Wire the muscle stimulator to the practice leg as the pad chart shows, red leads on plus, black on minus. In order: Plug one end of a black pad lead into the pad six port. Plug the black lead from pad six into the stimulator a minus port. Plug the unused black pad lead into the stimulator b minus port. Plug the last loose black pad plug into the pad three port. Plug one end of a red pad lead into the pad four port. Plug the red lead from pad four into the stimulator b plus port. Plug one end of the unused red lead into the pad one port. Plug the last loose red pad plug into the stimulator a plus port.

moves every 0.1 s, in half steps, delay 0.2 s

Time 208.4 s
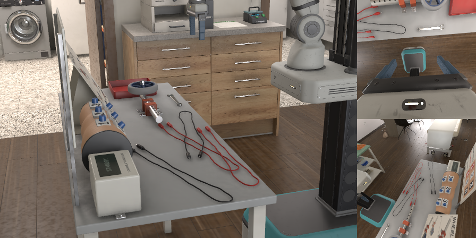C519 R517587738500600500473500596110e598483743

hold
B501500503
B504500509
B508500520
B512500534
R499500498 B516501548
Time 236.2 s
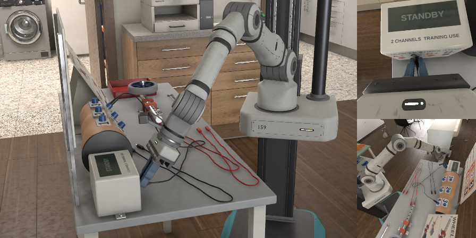C519 R472647541446583485474500597011e546552619

hold
hold
hold
R503490503
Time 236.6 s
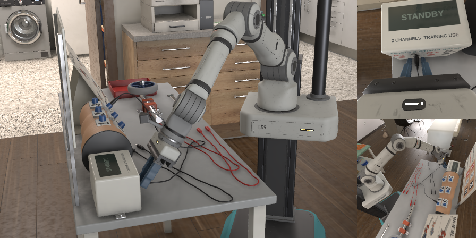C519 R472647541446583485474500597024e546552619

R511474509500502500500
R515454523500504500503
R515436541500506500500
R506422561500510500500
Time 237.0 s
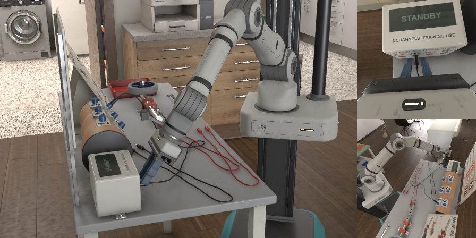C519 R474643542446583486475500597024e547551620

R497412580500514500500
R489414595500520500500
R483424608501526498500
R479442617501534498500
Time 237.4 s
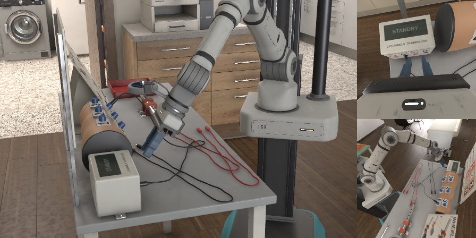C519 R475628555444582489482500598027e550538629

R480462627502544499500
R479480636500552500500
R479494642500558500500
R479502642502560499500
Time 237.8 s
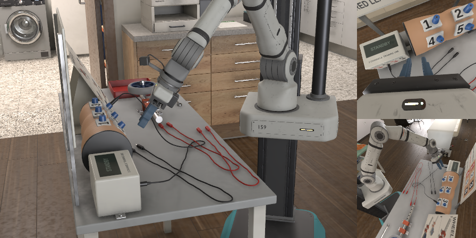C519 R471617582444583506512501599027e553525645

R479510638502562499500
R484526624502558499500
R487550608500554500500
R490578583502548499500
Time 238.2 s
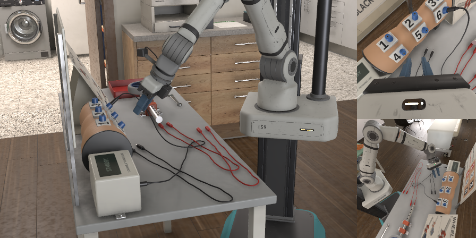C519 R467619609452583528550501586027e550522651

R493600561502544499500
R496604541502536499500
R499592532500528500500
R500564521500518500500
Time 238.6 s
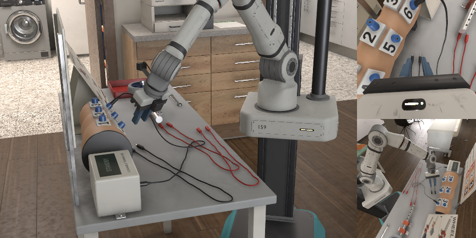C519 R466634622462583540572500569027e544527650

R499530511
hold
R500498500
hold
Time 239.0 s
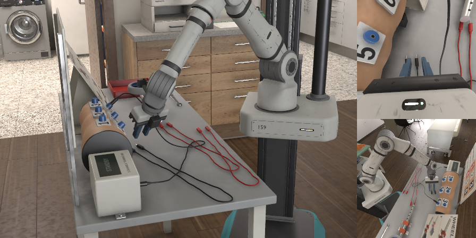C519 R466645626466583545579500561027e537533646

R499502498
R500514500
R500530500500502500500
R498544501
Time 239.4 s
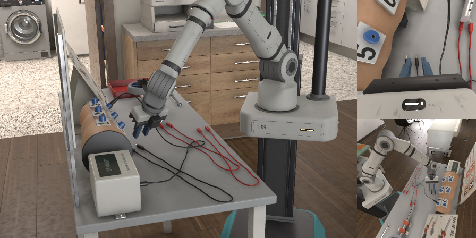C519 R466645626466583544579500561027e537533646

R498548501
R498538501
R500524500
hold
